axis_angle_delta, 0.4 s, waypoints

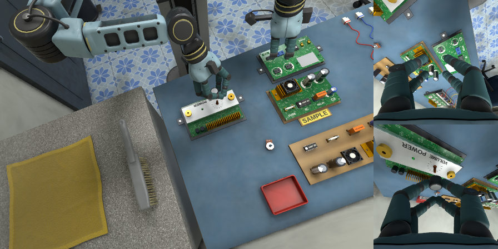R 451 28 105, 42 28 -86, -57 82 0, 15, tips 19 -16 130, 19 16 131, -19 5 127, -19 -5 126. L 390 218 157, 5 12 -99, -93 36 0, 28, tips 19 22 131, 19 -22 131, -19 -22 131, -19 22 131. Base. Camera 731 -40 660, -35 -7 -93, 19 97 -14

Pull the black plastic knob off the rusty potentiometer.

right position: -6.6 -3.2 -2.4; rotation: -0.35 0.93 -0.06 0.5; gripper: 0.0; thumb: 0.0 1.2 -0.4; index: 0.0 -2.3 -1.0; middle: 0.0 -0.9 -0.4; ring: 0.0 0.9 -0.4
left position: 0.1 0.0 0.0; rotation: -0.61 0.74 0.28 0.4; gripper: 2.8; thumb: 0.0 0.0 -0.1; index: 0.0 0.0 0.0; middle: 0.0 0.0 0.0; ring: 0.0 0.0 0.0
base: 0.0 0.0 0.0
